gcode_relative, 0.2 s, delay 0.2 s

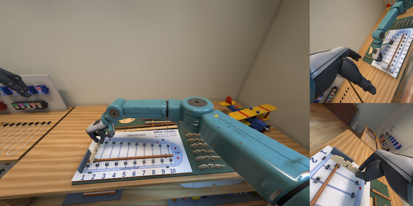R 567 116 76, 3 8 -100, 40 91 9, 0, tips 16 39 124, 17 52 126, 7 45 62. L 478 257 368, 0 0 -100, -76 65 0, 96, tips 15 12 123, 21 -106 124, 4 -106 125. Base. Head -19 32. Camera 176 -29 489, 81 -27 -52, -32 -95 0

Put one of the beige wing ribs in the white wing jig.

T1 G91 G1 X-0.1 Y2.4 Z-6.5 A0.2 B-0.2 C0.2 S0.0
